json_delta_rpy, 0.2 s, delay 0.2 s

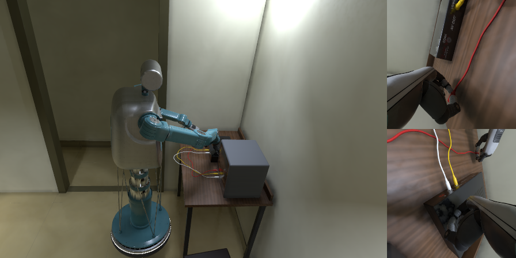R 586 4 62, 42 -41 -81, 16 91 -38, 0, tips 17 39 106, 20 48 107, 7 45 63. L 504 368 12, 20 43 -88, -91 42 0, 1, tips 18 -34 106, 19 -57 108, 6 -44 65. Base. Camera -92 -1327 1149, 28 81 -51, 96 -27 8

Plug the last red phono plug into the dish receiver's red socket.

{"left": {"grip": 0.00}}
